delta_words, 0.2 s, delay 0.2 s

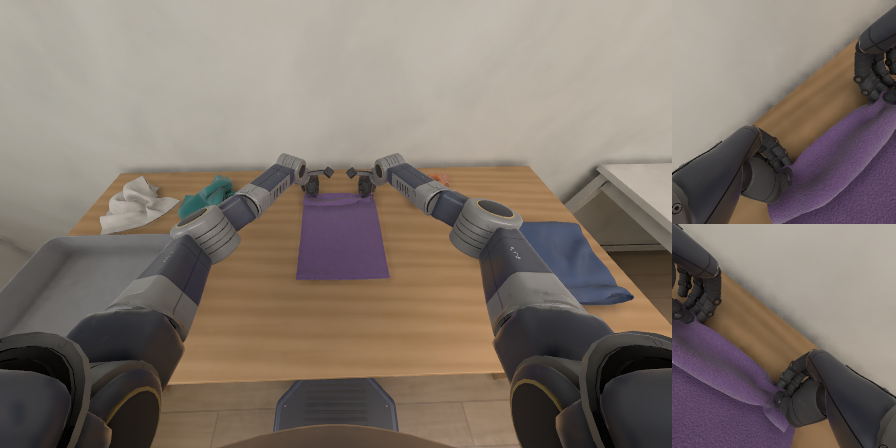R 104 609 619, -8 100 -5, -14 3 99, 0, tips 17 44 120, 21 59 124, 4 59 123, -13 59 122, -27 61 109. L -83 610 623, 8 100 -4, -11 -3 -99, 0, tips 16 -44 120, 21 -59 124, 4 -58 123, -12 -60 122, -28 -62 109. Base. Head 0 52. Camera 1428, 0 79 62, 100 0 0

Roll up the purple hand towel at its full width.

R down 1 away 1 tipaway 0 close 1t502521489i498483494m501493498r500496500l500496500 L left 1 away 1t503477489i499517495m500508498r500504500l501505500 B500500500 E501500
